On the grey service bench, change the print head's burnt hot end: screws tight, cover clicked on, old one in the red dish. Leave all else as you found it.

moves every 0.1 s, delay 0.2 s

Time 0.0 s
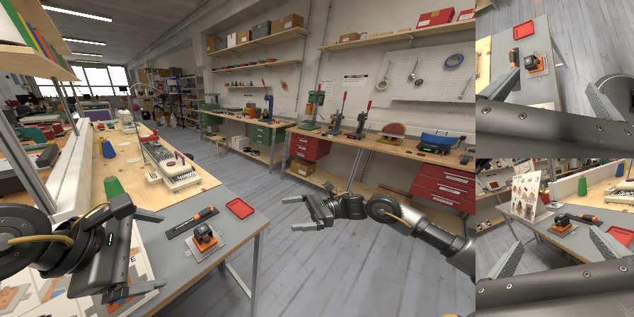C524 R542599357401515503502496600110e639589294 L460576308544573552530542414110e369520264

hold
R500497500 L500498500
R500491500e500492500 L500492500e500492500
R500484500e500483500 L500483500e500483500
R500477499e500477500 L500476499e500477499
R500474499e500477500 L499474499e500476498
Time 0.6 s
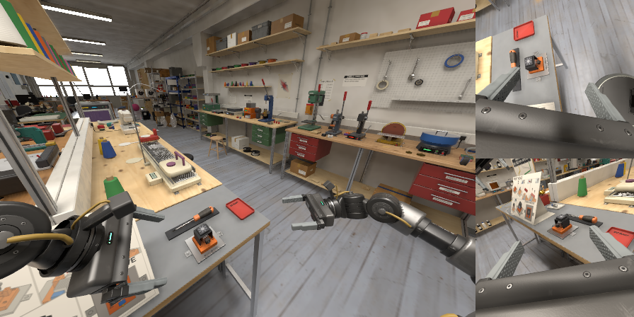C524 R542599357401515503502496600110e640590294 L460575308544573552530542414110e369521264

R500474500e500477500 L499475500e500477499
R499476500e500477500 L500477500e500477500
R500478500e500478500 L500478500e500478500
R500479500e500478500 L500479500e500478500
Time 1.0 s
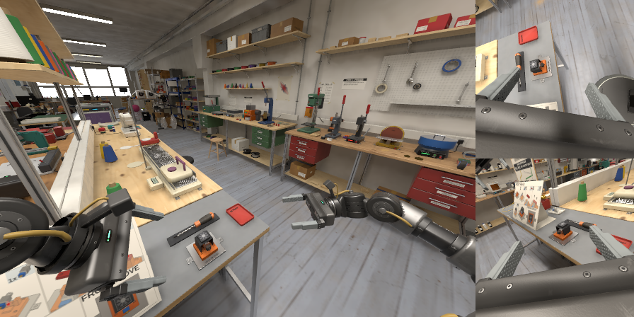C524 R542598357401516503502495600110e640589294 L460574309544573552530542415110e369520264

R500479500e500478500 L500478500e500479500
R500479499e500479500 L500479499e500479501
R500483500e499480499 L500484499e500481503
R500492500 L500492500
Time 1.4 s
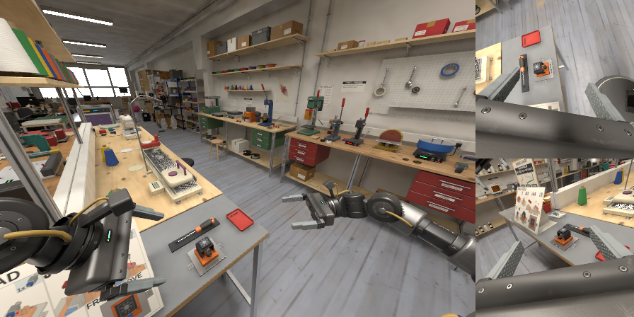C524 R542598357401515503502496600110e640589294 L460574308544573552530542414110e369520263

hold
hold
hold
hold
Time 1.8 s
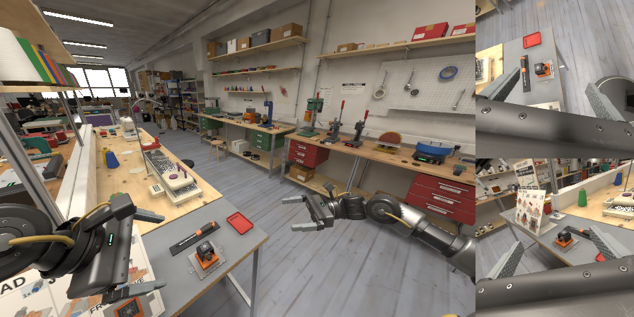C524 R543599357401515503502496600110e639589294 L460576308544573552530542414110e369520264

hold
B507500498
B520500493
B535500487
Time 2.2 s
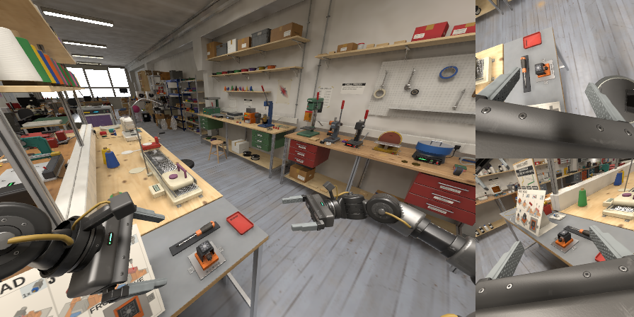C524 R543599357401515503502496600110e639589294 L460575308544573552530542414110e369520264

B547499483
B553499481
L499502504 B552499482
B545499485
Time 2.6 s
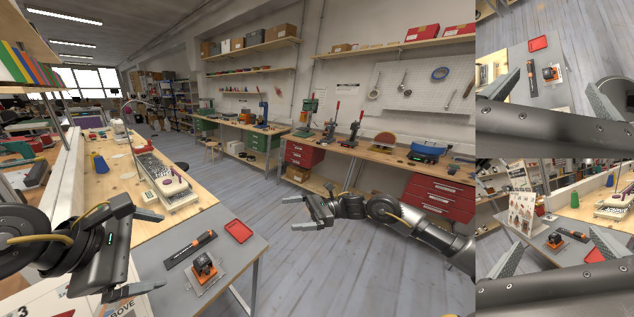C524 R543599357401516503503495600110e640589293 L460575309544573552530543415110e370520261

B533500488
B518500494
hold
hold
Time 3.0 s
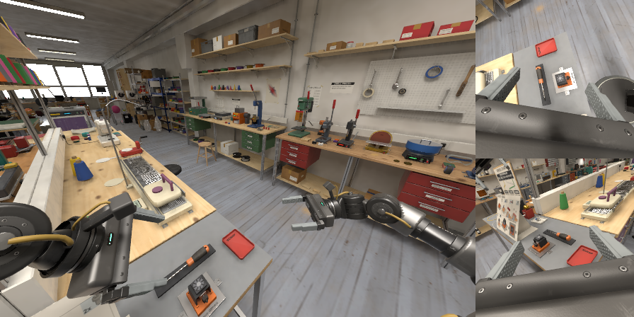C524 R543600357401516503502496600110e640589292 L460576308544574551530542414110e370520262

hold
hold
R499501502
hold
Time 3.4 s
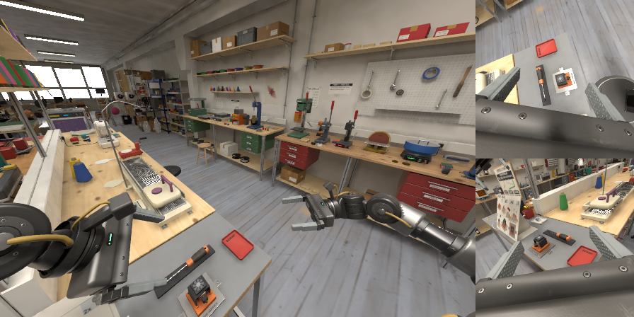C524 R542599358401515503502495600110e639589295 L460575309544573552530543415110e369520265

hold
hold
R478512492496506492480 L485496495493490493460
R456525486493512484500 L469493492485479486500
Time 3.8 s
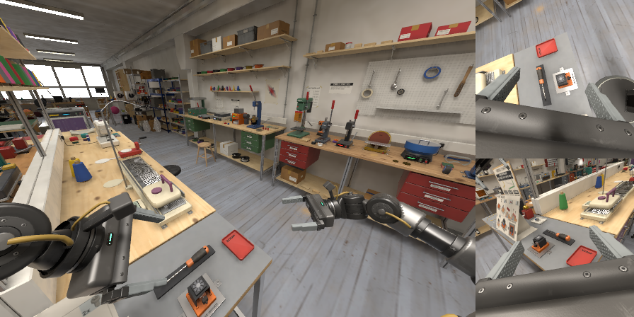C524 R542599357401515503502496600110e640589294 L460575308544573552530542414110e369520264

R444530481491514480500 L460491490482474482500
R444530479491515480500 L459491489482474482500
R446530480491515480500 L461491490482474483500
R448532480490515480500 L464491491481474483500
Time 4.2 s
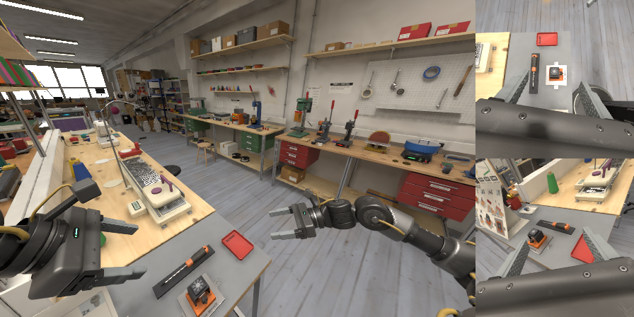C524 R528608353407533513515503599090e636592298 L450573306544575550555521419083e360522254

R450530481491514480500 L465491492481474484500e483507463
R451529481492514480500 L464492492482474485500
R456523483493512482500e410489562 L466493492484477487500
R463517486494510485500e427466553 L472495493487482489500
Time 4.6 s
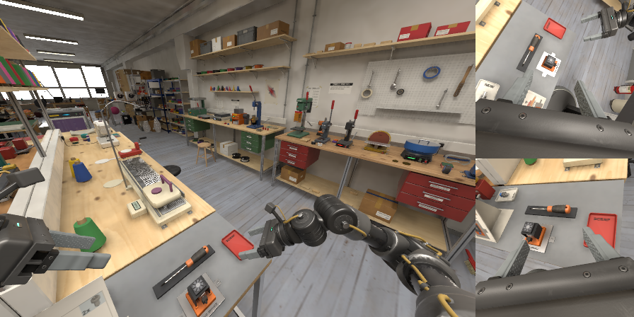C524 R506621345423559524537510592090e614603319 L435569302544577546582486445070e351527238

R469516487495509487500e434447545 L477494493489484491500
R470519487494510487500e426438537 L478493494488482491500
R466522485493511485500e412438528 L475493493486480490500
R461523483492512483500e401444513 L470494492485478489500
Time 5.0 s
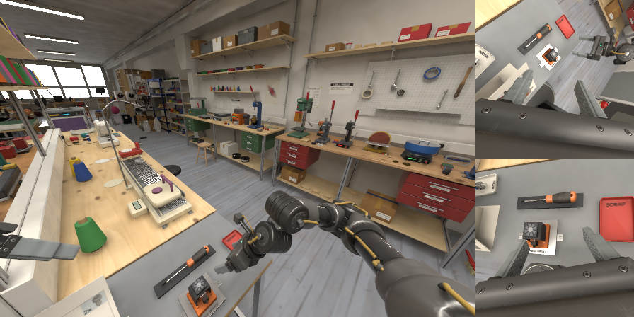C524 R488630338444578529554508584090e583592342 L421566299545579542590460480070e348529229

R456525480492513481500e396450498 L464493491484476487500
R458523480492513482500e406456488 L466492491484476488500
R475513487495508489500e444474488 L481495494490485493500
L497498499
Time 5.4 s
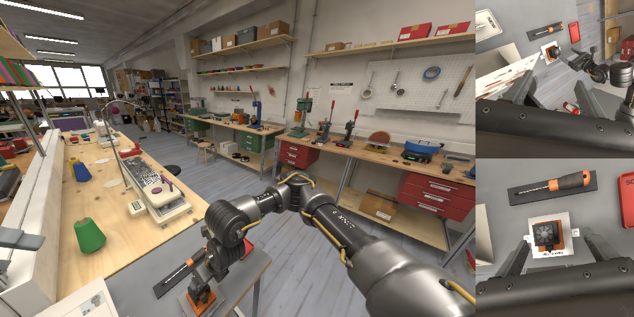C524 R471640331470592527569502572090e544569349 L408563296545580539581445519070e346531221

R504500500
hold
hold
hold
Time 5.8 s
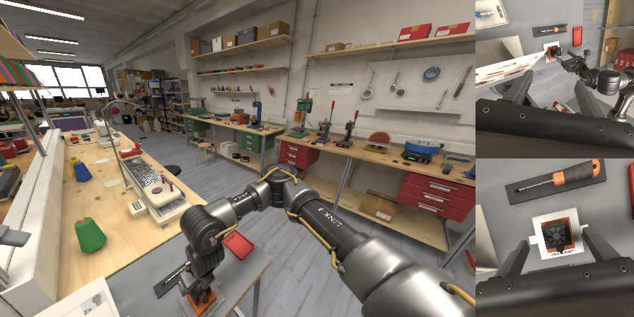C524 R467642329477594525573500569090e529562346 L405562295544581538577444529070e345532219

L496501498
R498500499 L497500498
R499500499 L499500499
L500500500
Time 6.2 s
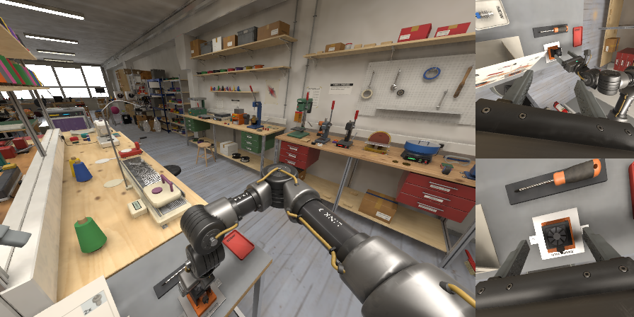C524 R467642329477594525573500569090e530563347 L405563295544581538578444529070e346532219

hold
R499500500
hold
hold
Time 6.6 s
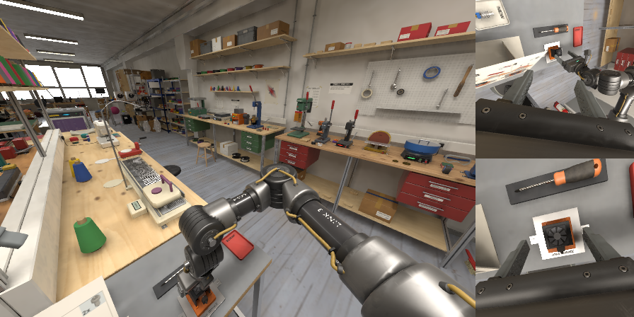C524 R466642329476594525572500569090e529563346 L404563295544581538578444529070e345532218

R500516503500500500481e499502500
R500532505e497504498
R500537504e496508498
R499531502e498513499
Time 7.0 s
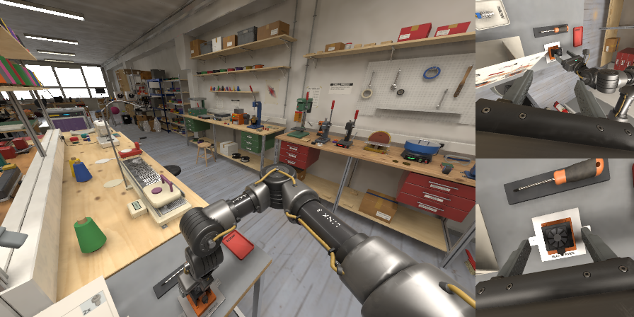C524 R466645329476594525572500569085e529563346 L404563295544581538578444529070e345532219

R500523500e500515499
R501515500e501511500
R501506500
hold
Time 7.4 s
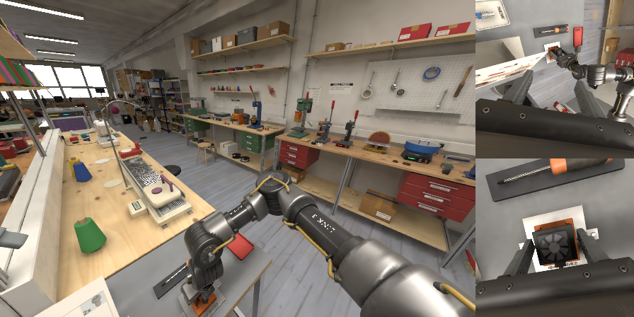C524 R466659330477594525572500569071e528568345 L404563295544581538578444529070e346532218

hold
R500500500500501500460
R500500500500501500460
R500500500500500500460
R500500500500500500460
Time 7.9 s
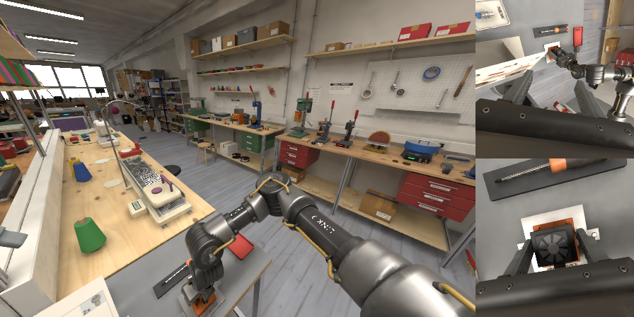C524 R466660330477594525573500569071e528569345 L404563295544581538578444529070e346532219

R500500499500500500490
R500500499500500500490
R500500499500500500490
hold
hold
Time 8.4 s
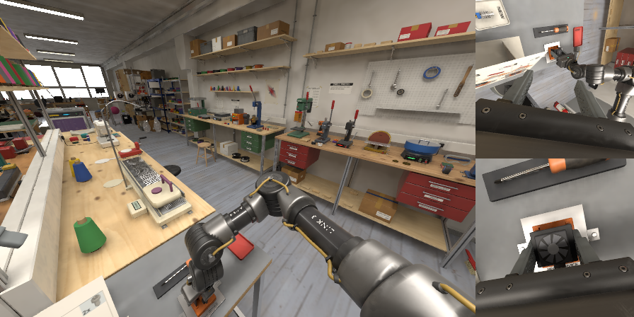C524 R466660330477594525573500568055e527569345 L404563295544581538578444529070e345532218

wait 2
R500492500
R499483501
R495473506
R489470513
R479478526
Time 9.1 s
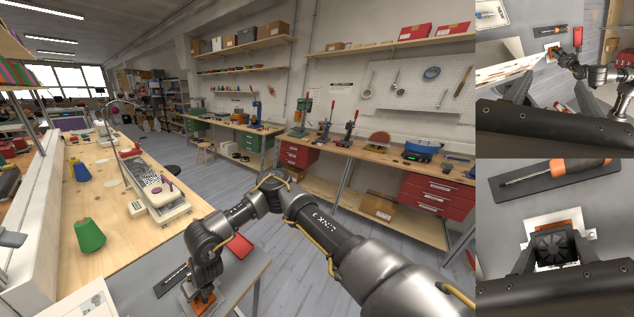C524 R466656331477594525573500568055e528566345 L404563295544581538578444529070e346532218

R470491537
R467499542
R465500543
R465500542
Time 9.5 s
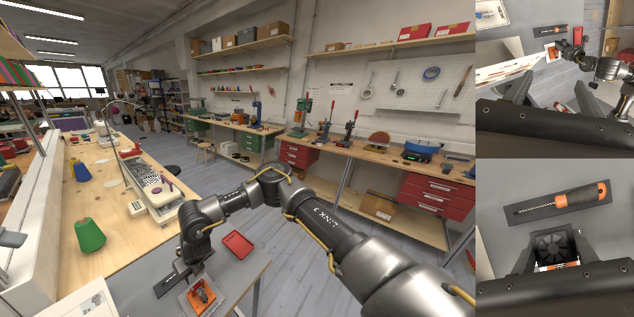C524 R456648343477594525573500568055e526561345 L404563295544581538578444529070e345532219

R466500542
R466499543
R467502541
R474513532
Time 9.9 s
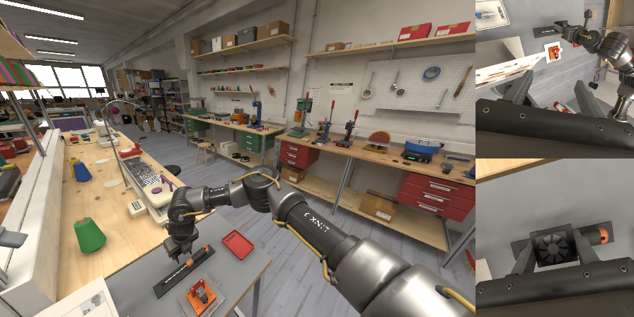C524 R443648361477594524573500568055e517562342 L404563295544581538578444529070e345532219

R482525521
R491533511
R497535504
R500529500
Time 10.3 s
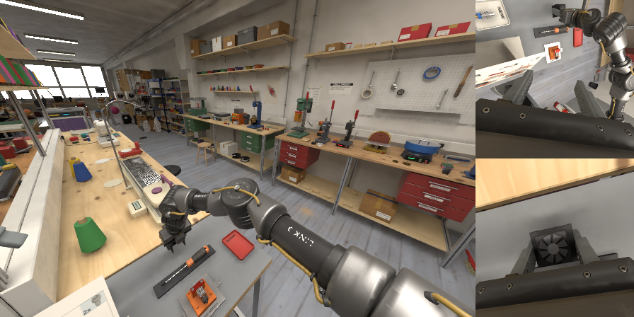C524 R433655373477594525573500568055e504568334 L404563295544581538578444529070e346532218

R501520500
hold
R500503499
hold
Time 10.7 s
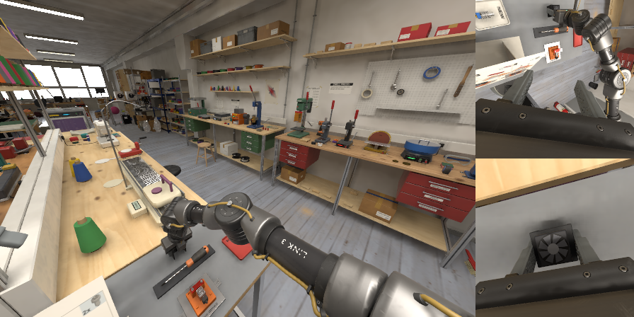C524 R433665373477594525573500568055e500577330 L404563295544581538578444529070e345532218

hold
R501500500
hold
R501500501
R503500501
R504500501
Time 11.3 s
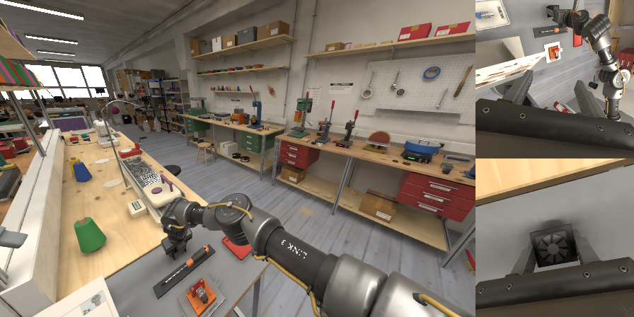C524 R433666373477594525573500568055e500577330 L404563295544581538578444529070e345532219

hold
hold
hold
hold
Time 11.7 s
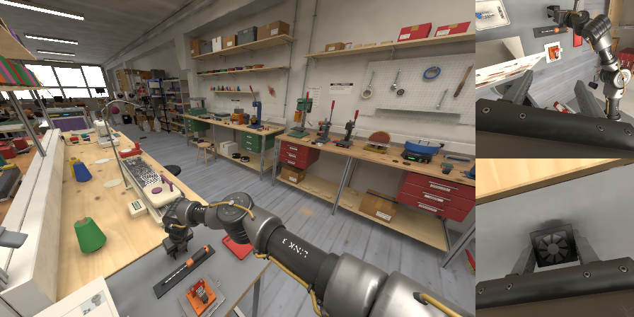C524 R434666373477594525573500568055e501577331 L404563295544581538578444529070e345532219

R500500500500500500517
hold
hold
hold
hold
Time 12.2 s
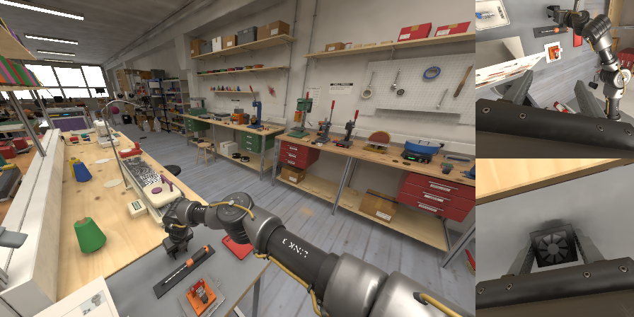C524 R434666373477594525573500568071e501577331 L404563295544581538578444529070e346532219

hold
R500493500
R501476500500499500500
R503464498500494498492
R508465494500483494500
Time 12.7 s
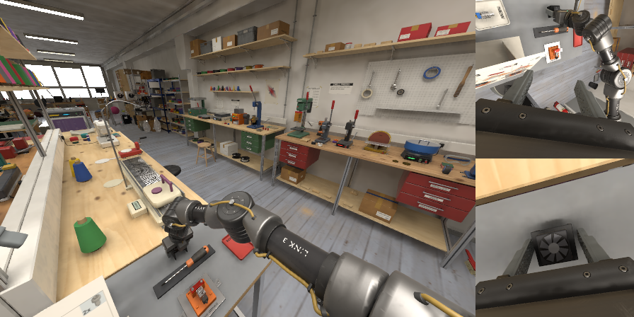C524 R434665373477594525573500568072e501576331 L404563295544581538578444529070e346532219

R512474490501472490500
R515484488501467488500
R515492487500465488500e500477500
R516495489500465488500
